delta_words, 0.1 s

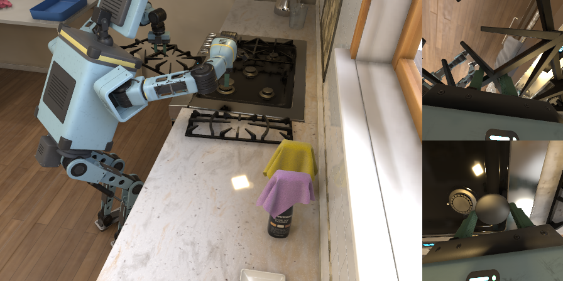R 82 901 1605, -1 100 0, -3 0 -100, 72. L -266 896 1873, 0 100 0, 100 0 -2, 33. Base. Camera 997, 0 62 78, 100 -1 0

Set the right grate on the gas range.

R away 45 ccw 8 close 13 L left 1 up 10 tipaway 0 close 18 B500500500
